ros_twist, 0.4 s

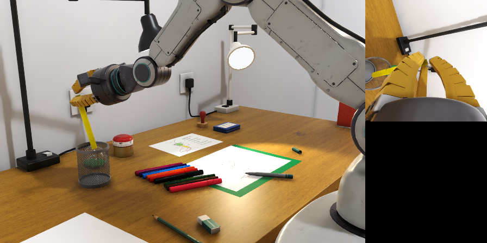R 735 129 221, 93 18 -31, 31 6 95, 15. Camera -82 627 393, 66 -71 -25, -73 -68 -1

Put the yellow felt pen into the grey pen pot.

twist: {linear: {x: -0.005, y: -0.004, z: -0.170}, angular: {x: 0.00, y: 0.00, z: 0.00}}
gripper: {position: 0.011}
